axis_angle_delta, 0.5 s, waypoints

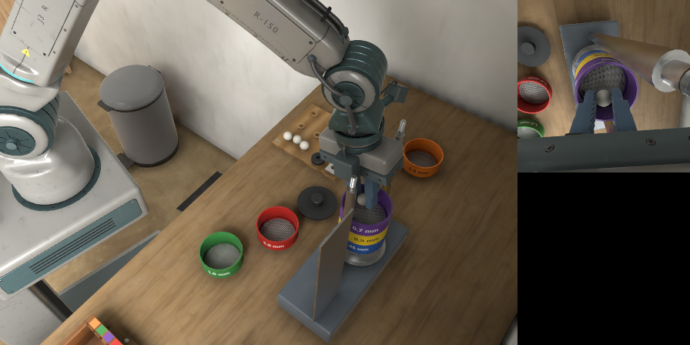R 422 -432 192, 4 -19 -98, 21 -96 19, 18. Base. Camera 58 -698 822, 33 51 -79, 80 -60 -5

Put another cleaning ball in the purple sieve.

position: 0.2 -0.7 -3.0; rotation: 0.94 -0.35 0.00 0.1; gripper: 1.5
base: 0.0 0.0 0.0
